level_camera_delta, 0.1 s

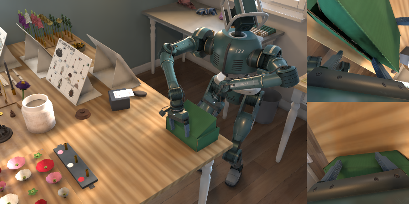R 135 1040 1226, 14 98 -17, -61 22 76, 100. L 272 1029 1350, -48 88 0, -81 -44 39, 88. Base. Camera 1109, 0 57 82, 100 0 0

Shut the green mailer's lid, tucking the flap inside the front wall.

R501501501500500500499 L504498502501503498501 B500500500
